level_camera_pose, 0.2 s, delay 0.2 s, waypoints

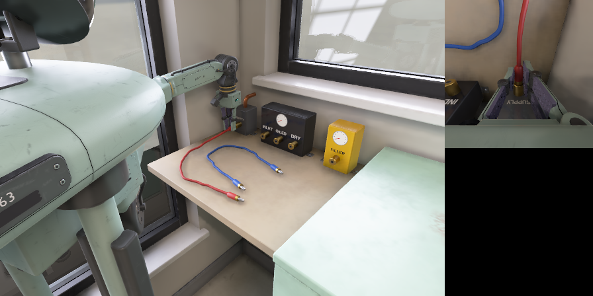R 13 463 1034, 5 100 6, -70 -1 71, 15. Base. Camera 519, -2 48 88, 100 5 0
R503616509505600506430499571015 B500500500

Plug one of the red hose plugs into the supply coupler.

R504616509505600505429500571042
